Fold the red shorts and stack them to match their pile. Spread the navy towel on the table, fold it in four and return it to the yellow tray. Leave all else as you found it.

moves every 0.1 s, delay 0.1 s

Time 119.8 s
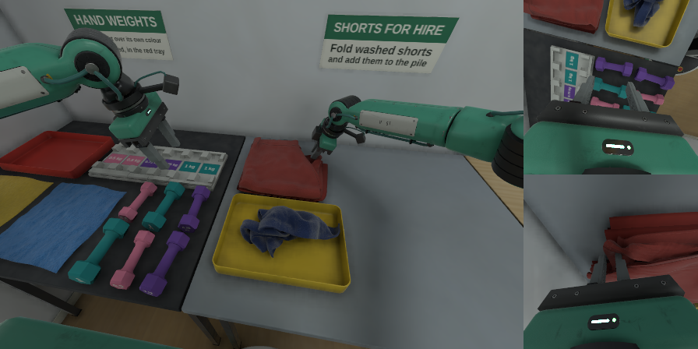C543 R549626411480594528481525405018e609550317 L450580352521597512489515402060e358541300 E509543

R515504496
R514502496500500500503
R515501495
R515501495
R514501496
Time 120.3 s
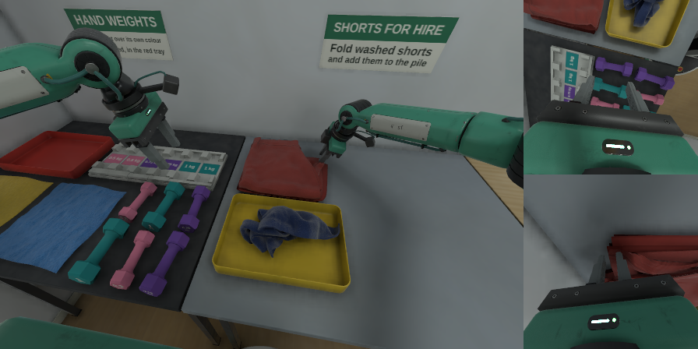C543 R556628409480594528480525405021e614551315 L450580352521597512489515402060e358541299 E509543

R515500496
R514499496
R509499497
hold
R500499499
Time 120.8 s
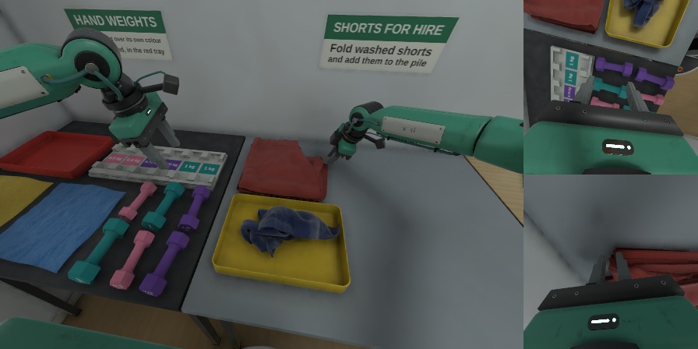C543 R564628408480594528480524405021e619552312 L450580352521597512489515402060e358541300 E509543

hold
hold
hold
R501499499
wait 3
R505491496
R509483493500500500503
R510478491
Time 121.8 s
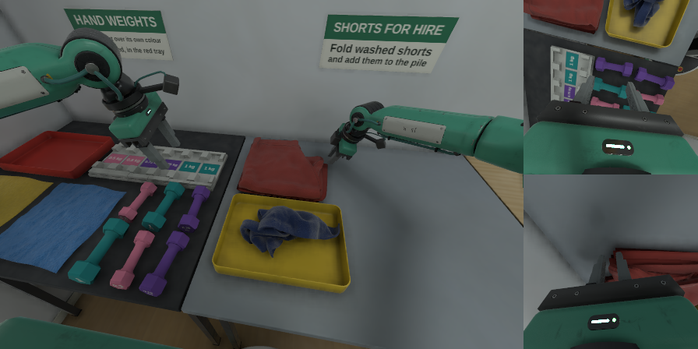C543 R565627407480594528481524405021e620551311 L450580352521597512489515402060e358541299 E509543

R509477490500500500504
R504477488498500499500
R499479486497499498504
R493480480496499497500
R490480472495499496504e499479496
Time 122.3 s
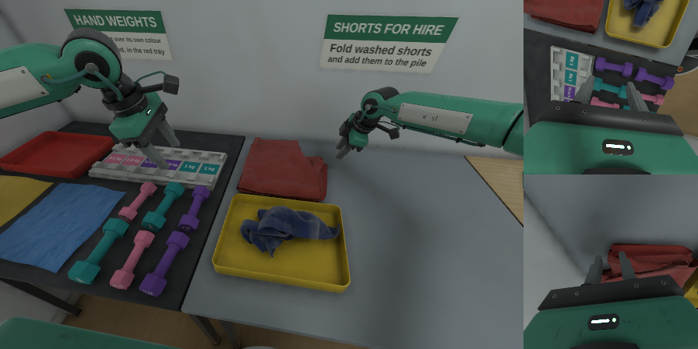C543 R567616402481595526481523404031e624545307 L450580352521597512489515402060e358541300 E509543

R486480464494499496500
R484481459494499496504
R483486457494499495500
R483489456493499495503
R483494458494499496500
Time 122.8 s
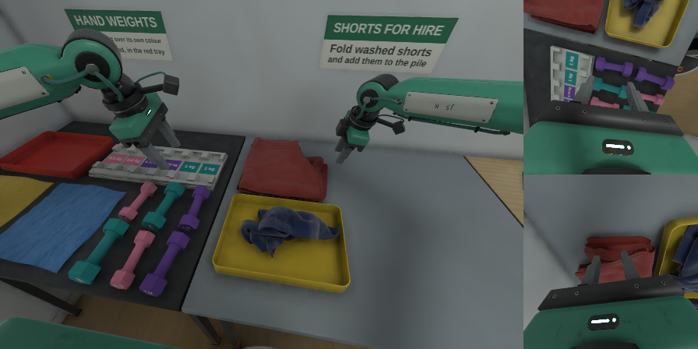C543 R561607386487598518484515403039e625534303 L450581352521597512489515402060e358541300 E509543

R483498461495500497500
R483500464495500497500e494490501
R482501466495500497505e491490503
R482502469496500497500e490492504
R482503471496499497500
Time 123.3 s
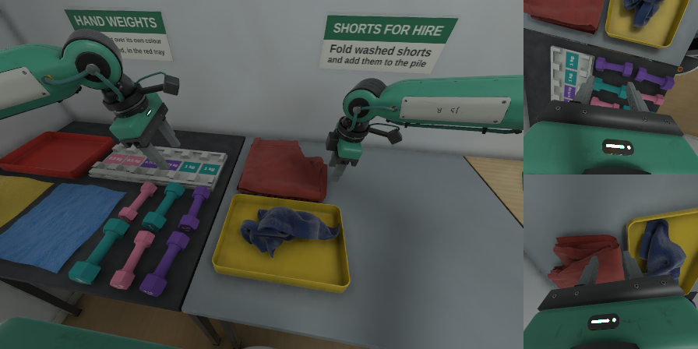C543 R550606364495600507485506401047e624528302 L450581352521597512489515402060e358541300 E509543

R483504474497499498500
R485504477497500498503
R488504480
R490504483498500499500
R494503489
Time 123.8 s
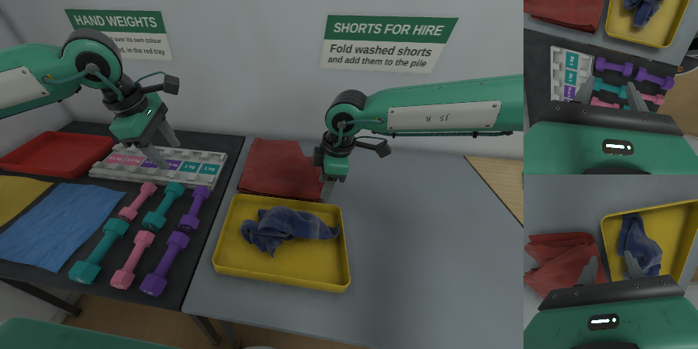C543 R542608352499600502486502401050e620525304 L450580352521597512489515402060e358541300 E509543

hold
hold
hold
R503500494
R506502489500500499504
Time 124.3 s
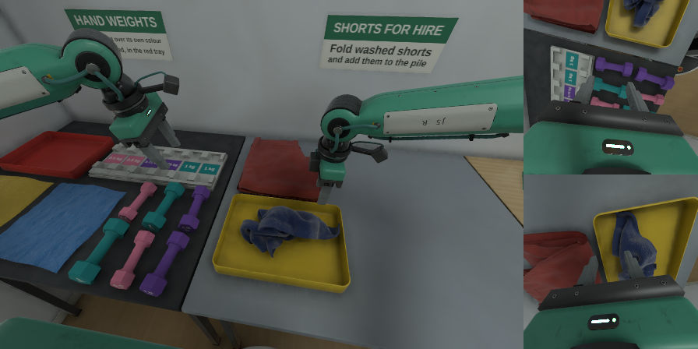C543 R540609348500600500486500401050e619525305 L450580352521597512489515402060e358541300 E509543

R509505486500500498500
R509507484500500498504
R509509483e504499496
R510510483499500498504e505500496
R510512485499500498500e504503498
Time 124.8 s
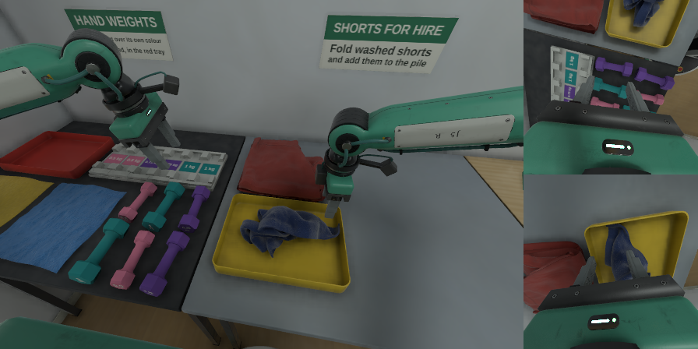C543 R544613341503600500486501401063e622525302 L450581352521597512489515402060e358541300 E509543

R509515487500500498500
R507517490500500498500
R506518493
R505520495
R504522497
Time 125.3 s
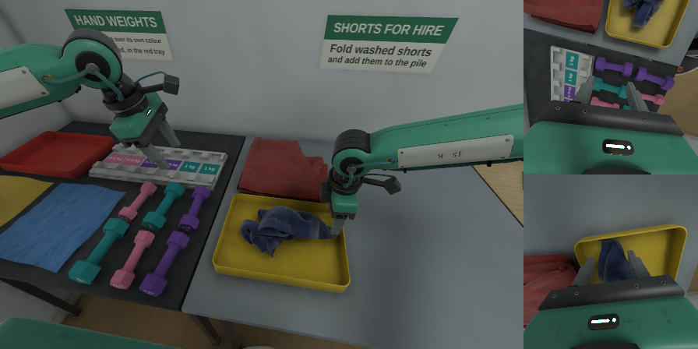C543 R548622336506600499486500401063e624527302 L450580352521597512489515402060e358541300 E509543

R503522498
R502520499
R501518499
R501516499
R501513499e496506505
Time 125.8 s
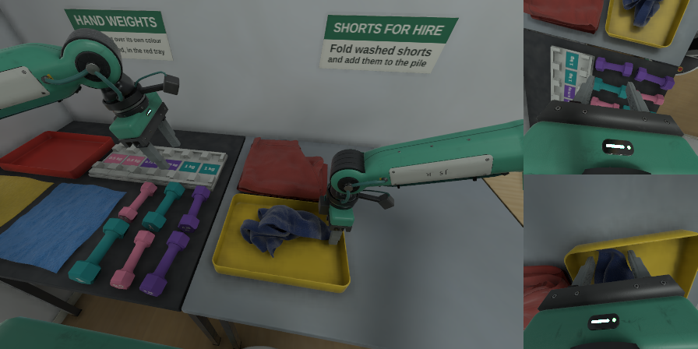C543 R549632335506600499486500401063e624534305 L450580352521597512489515402060e358541300 E509543

R501510499
R500506499
hold
hold
R501500499500500500491
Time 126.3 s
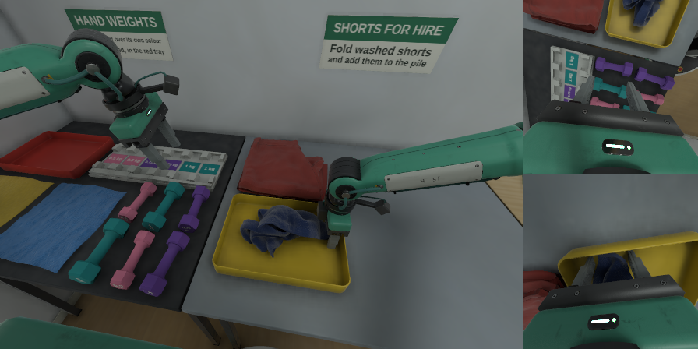C543 R549637335506600499486500401063e623536306 L450581352521597512489515402060e358541300 E509543

hold
hold
hold
R500499500500500500490
R501499500500500500490
hold
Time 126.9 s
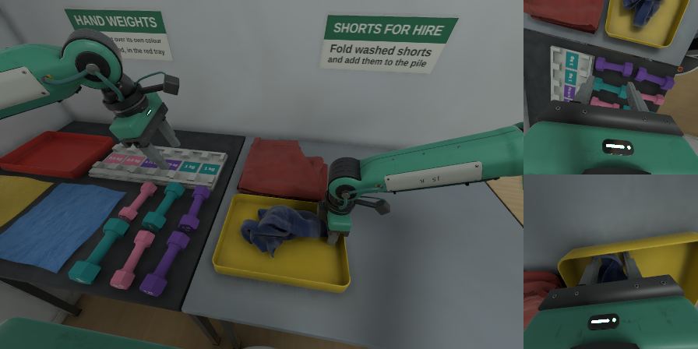C543 R549637335506600499486500401044e622536306 L450581352521597512489515402060e358541300 E509543

hold
R500499499500500500492
R500499500
hold
hold
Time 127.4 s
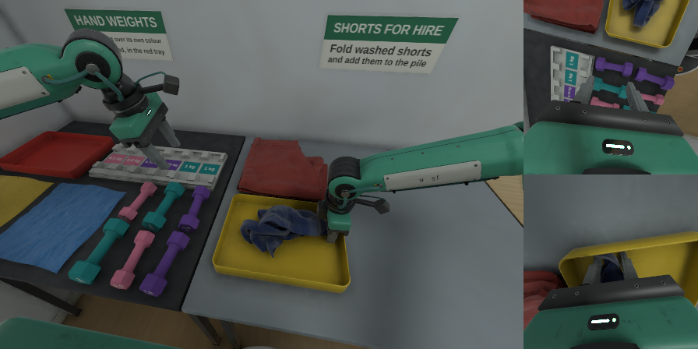C543 R549637336506600499486500401036e622536306 L450581352521597512489515402060e358541300 E509543

R501500499500500500490
R501500499500500500490
R501499500
hold
hold
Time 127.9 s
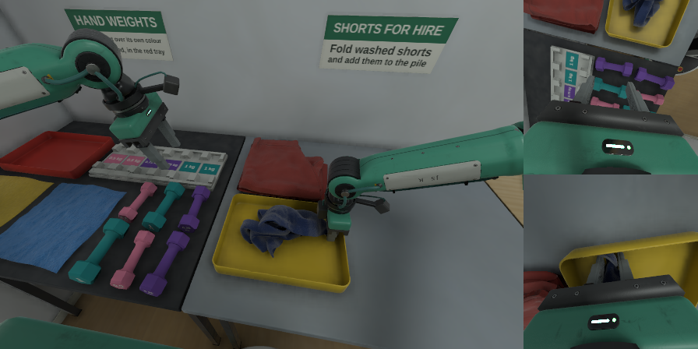C543 R549637336506600499486500401026e622536306 L450581352521597512489515402060e358541300 E509543

R500499499501500500492
hold
hold
R501500499
R501500500500500500491
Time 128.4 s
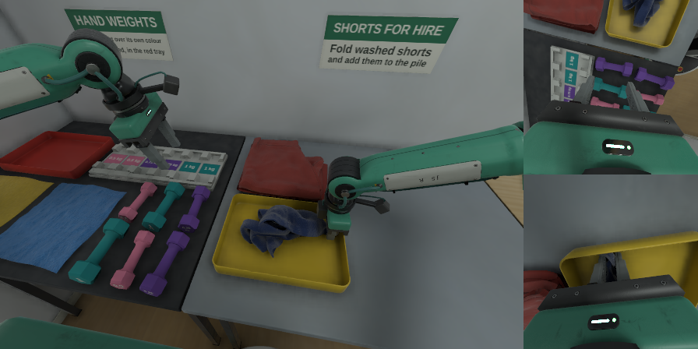C543 R549637336506600500486500401018e622536306 L450581352521597512489515402060e358541300 E509543

hold
hold
R501500499500500500494
R501499500500500500494
hold
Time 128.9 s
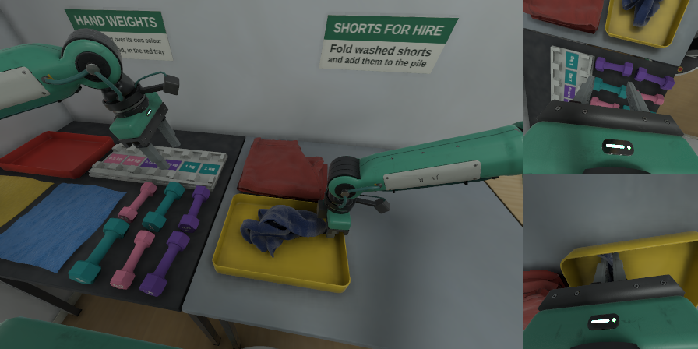C543 R549637336506600499486500401009e622536306 L450581352521597512489515402060e358541300 E509543

hold
hold
R500500499
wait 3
R499492499
R497484498
R494477497
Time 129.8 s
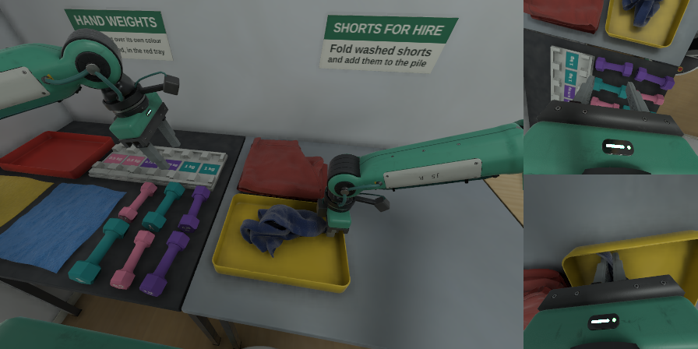C543 R549635336506600499486500401009e622536306 L450581352521597512489515402060e358541300 E509543

R493473497
R492470497e497483496
R490467497e495482496
R488465495e493481497
R486463494500500499500
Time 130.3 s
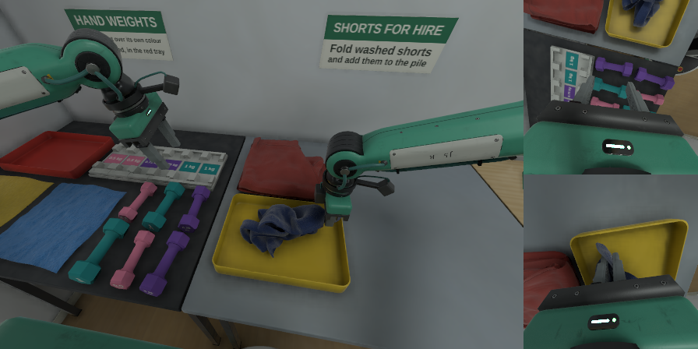C543 R545621335506600500486500401009e621528304 L450580352521597512489515402060e358541300 E509543

R483462494
R481462494499500499500
R483461494499500498500
R485460494e485478496
R488460495500500498500
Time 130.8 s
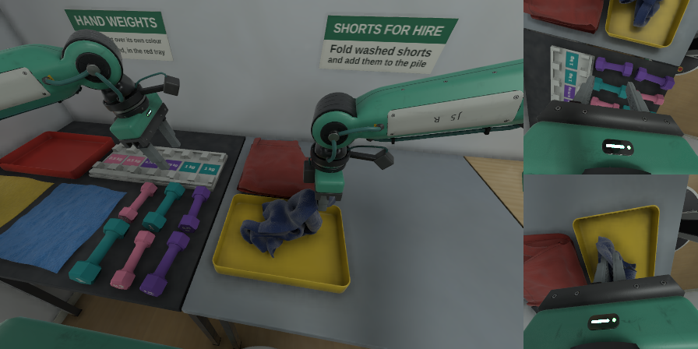C543 R535600332509600499486500401009e615517303 L450581352521597512489515402060e358541300 E509543

R491461495500500498500
R494463496500500498500
R496465497499500498500
R497468498499500498500
R498471498e494488494
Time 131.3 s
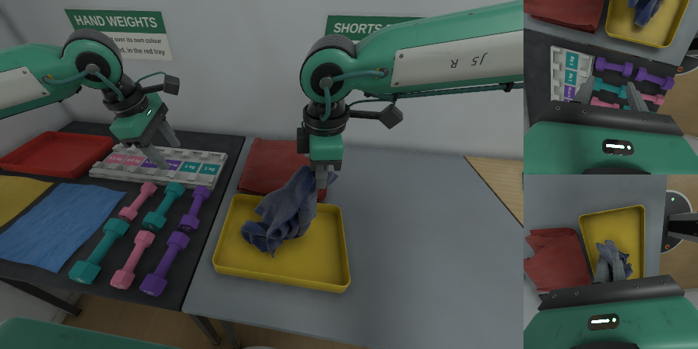C543 R531580331513599498486500401009e610507299 L450581352521597512489515402060e358541300 E509543

R500475498500500499500e495488493
R501479498500500499500
R500488498
hold
hold
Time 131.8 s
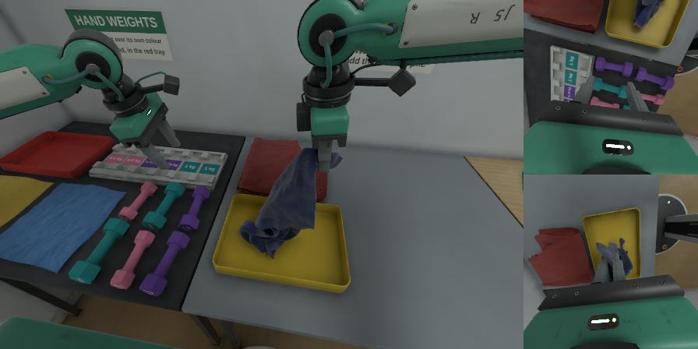C543 R530570331514599498487500401009e608502296 L450581352521597512489515402060e358541300 E509543

hold
hold
hold
hold
R502500499
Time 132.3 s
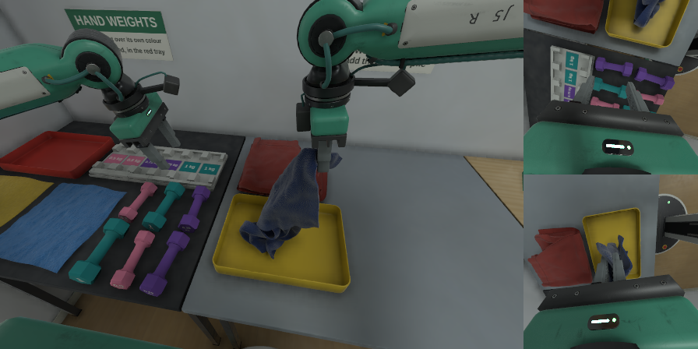C543 R530570331514599498486500401009e608502296 L450581352521597512489515402060e358541300 E509543

hold
hold
hold
hold
R501497499 L501497499
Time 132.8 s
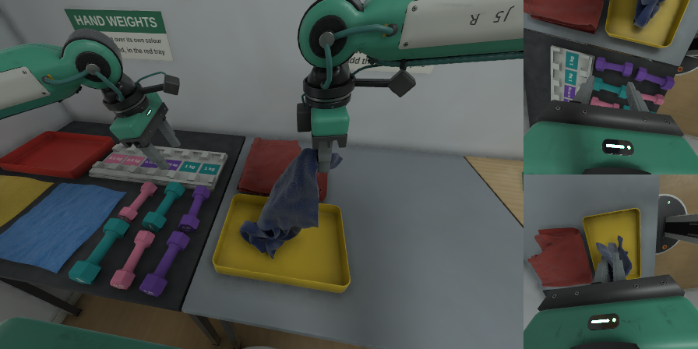C543 R530570331514599498486500401009e608502296 L450581352521597512489515402060e358541300 E509543

R501493499e499495501 L501493499e501495502
R500489498e499489502 L501489498e501489502
R500485498e499485502 L501485498e501485501
R501482498e499483502 L501481498e501482501
R501478499e499480501 L501477499e501479501
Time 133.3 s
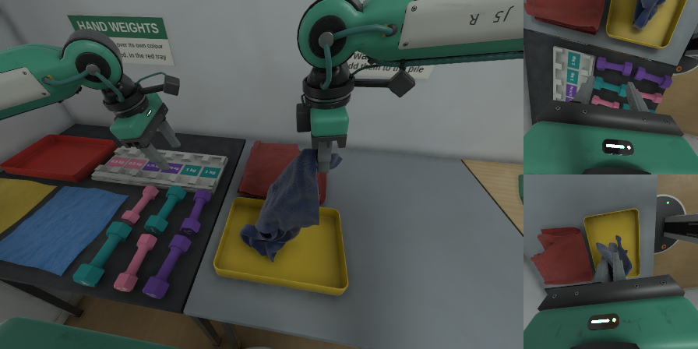C543 R530570331514599498486500401009e608502296 L450581352521597512489515402060e358542300 E509543

R501474499e499479501 L501474499e501477502
R501472499e499478500 L501473499e502477502
R501474499e499479500 L501474499e501477502
R501477498e499480501 L501477499e501479501
R501479498e499481502 L501478499e501480501
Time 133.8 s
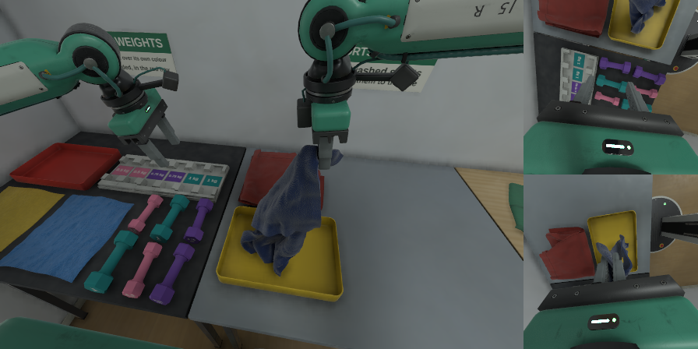C543 R530568331514599498486500401009e608502296 L450579352521597512489515402060e358542300 E509543

R501480499e499481502 L501479499e501480501
R501479499e499481502 L501479498e501480501
R501479498e499481502 L501479498e501480501
R501478498e499480501 L500478499e501479501
R501479498e499480501 L501478499e501479501
